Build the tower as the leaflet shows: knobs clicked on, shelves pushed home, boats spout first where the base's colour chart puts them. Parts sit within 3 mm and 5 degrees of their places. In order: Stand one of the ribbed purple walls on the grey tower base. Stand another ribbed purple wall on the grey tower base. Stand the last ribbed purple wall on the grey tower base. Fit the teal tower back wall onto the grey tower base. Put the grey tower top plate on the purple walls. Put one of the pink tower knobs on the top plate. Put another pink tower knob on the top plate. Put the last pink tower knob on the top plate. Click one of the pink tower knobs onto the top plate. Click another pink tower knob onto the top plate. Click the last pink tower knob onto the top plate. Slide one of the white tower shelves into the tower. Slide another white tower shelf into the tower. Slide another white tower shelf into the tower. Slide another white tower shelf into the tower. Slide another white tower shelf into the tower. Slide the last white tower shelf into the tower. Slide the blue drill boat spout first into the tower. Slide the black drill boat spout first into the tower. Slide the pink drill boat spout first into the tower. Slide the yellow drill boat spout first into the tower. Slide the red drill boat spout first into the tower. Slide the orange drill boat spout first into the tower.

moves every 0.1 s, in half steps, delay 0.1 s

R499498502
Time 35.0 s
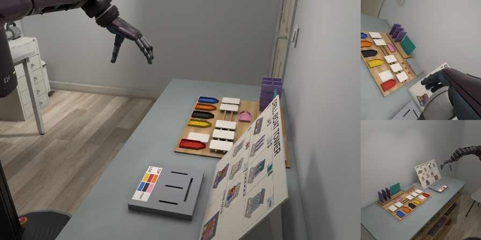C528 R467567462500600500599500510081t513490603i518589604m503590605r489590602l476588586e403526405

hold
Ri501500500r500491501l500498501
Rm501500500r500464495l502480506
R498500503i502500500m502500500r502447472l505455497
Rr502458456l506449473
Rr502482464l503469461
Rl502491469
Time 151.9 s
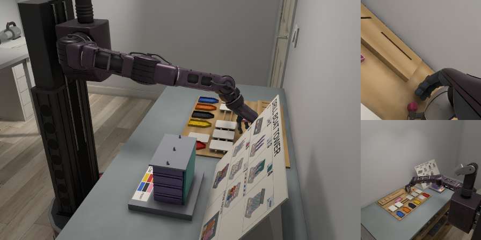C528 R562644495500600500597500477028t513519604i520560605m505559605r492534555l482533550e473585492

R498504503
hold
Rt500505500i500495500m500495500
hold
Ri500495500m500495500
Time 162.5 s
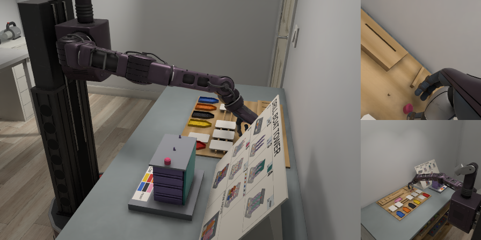C528 R559640484500600500597500477028t513519604i520559605m505560605r492534555l482533549e470582486

R499530502
R499524502
R497514501
hold
hold
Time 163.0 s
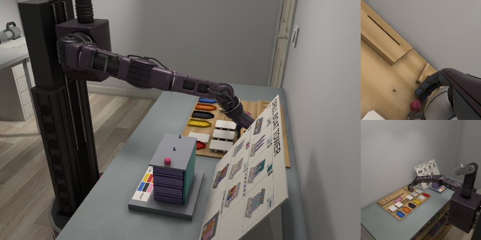C528 R559646484500600500597500477028t513519604i520559605m505560605r492534555l482533549e471586487

Rt500506500i500495500m500495500
hold
Ri500495500m500495500
Rt500504500i500495500m500495500
R498498503t500504500i500495500m500495500
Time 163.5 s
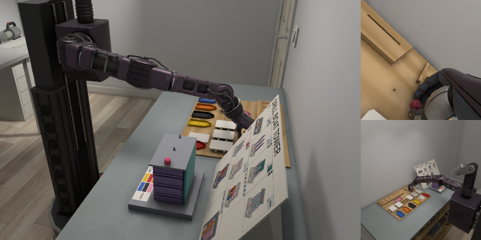C528 R559646484500600500597500477017t513524604i520554605m505554605r492534555l482533549e471586487

Rt500504500i500495500m500495500
Rt500505500i500495500m500495500
Rt500502500i500499500m500499500
Rt500507498i499498499m500498499
Rt501511496i499496498m500496497r500500497l500500498
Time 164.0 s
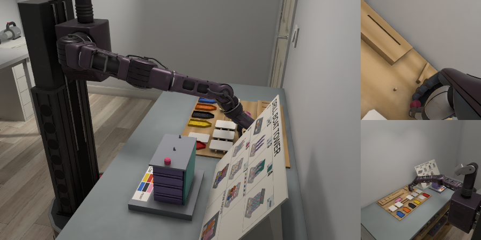C528 R559646484500600500597500477011t513526605i520549606m505550606r492534555l482533549e471586487

Rt501510496
Rt500508498i499495499m500494498
Rt500507499i499496499m500495499r500500498l500500498
Rr500500498
Rt500508498r500500498l500500498
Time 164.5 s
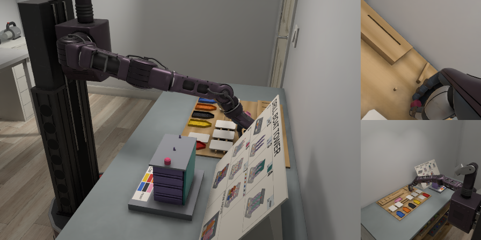C528 R559646484500600500597500477009t513527605i520549605m505550606r492534552l482533547e471586487

Rl500501498
hold
R497496501t501508497r499501499
R494480499
R486458492
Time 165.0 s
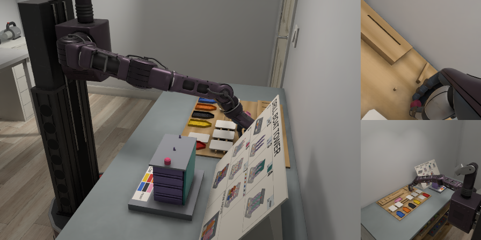C528 R559646484500600500597500477009t513527605i520549605m506550606r492535550l482534544e471586487

R468442476
R448436462
R439434451
R436436447t501509498m499495497e434456436
R441444450t501510498i499496499m499494497r500501499e441464447
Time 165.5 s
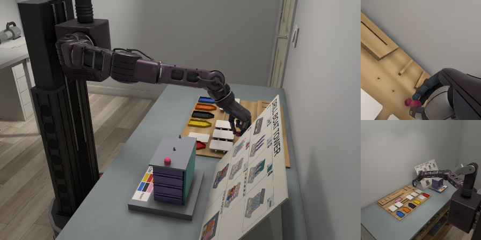C528 R548631474500600500597500477009t513528604i520549605m505550606r491535549l482534544e461576473

R450454455t501510497r500501498l500501499e450476460
R460464462t500509498m500495498e458486470
R465470465t500507498i500496499m500496498e463490475
R456470457r500500501l501499500e454488472
R446462443i500497499l501499501
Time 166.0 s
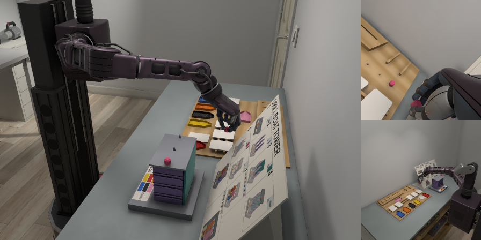C528 R537621463500600500597500477009t513528605i520549606m505549605r491536548l482535543e448570463

R436458433
R431458430501500498500
R429462428
R429464431
R436468440
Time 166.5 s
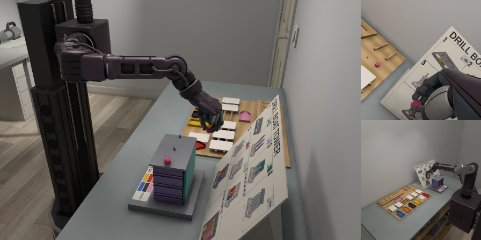C528 R520611444501600500597499477009t513528605i520549606m505549605r491536549l482534544e432569454

R444476450
R455484459
R459490463
R451496458
R442500453
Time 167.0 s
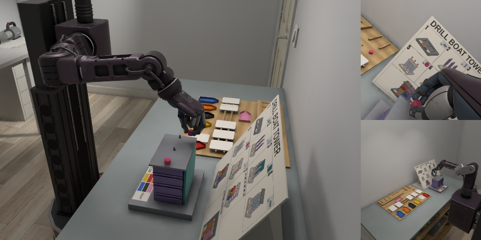C528 R507606431501600500597499477009t513528605i520549606m505549605r491536549l482534544e420570451

R447504456
R460508466
R480506483
hold
hold
